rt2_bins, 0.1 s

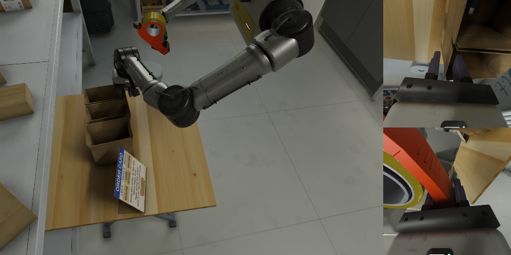R 362 -231 282, 14 99 -5, 45 -11 -89, 30. L 527 9 241, 16 1 -99, 98 9 16, 30. Base. Camera 485 826 1079, -18 -57 -80, -98 21 7

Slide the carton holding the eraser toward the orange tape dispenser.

0 128 128 128 128 128 128 255 128 128 128 128 128 128 255 128 128 128
